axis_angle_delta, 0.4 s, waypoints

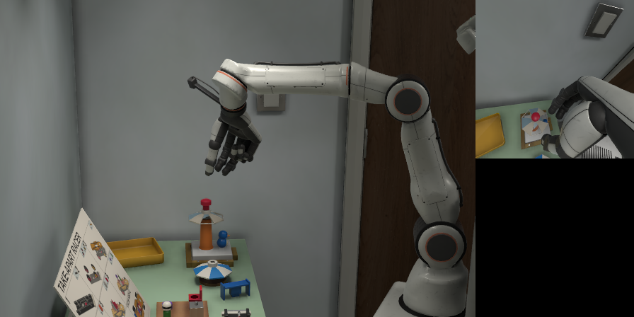R 648 36 1042, 31 15 -94, -6 -98 -17, 45, tips 22 33 176, 33 100 178, 9 100 177, -14 57 93, -30 56 84. Camera -198 1708 1581, 41 -87 -26, -90 -43 1

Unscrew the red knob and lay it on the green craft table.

position: 3.5 -2.1 -3.0; rotation: -0.17 0.44 -0.88 19.6; gripper: 4.6; thumb: 0.0 -0.1 0.0; index: 0.0 0.0 0.0; middle: 0.0 0.0 0.0; ring: 0.0 0.1 0.0; little: 0.1 0.0 0.0
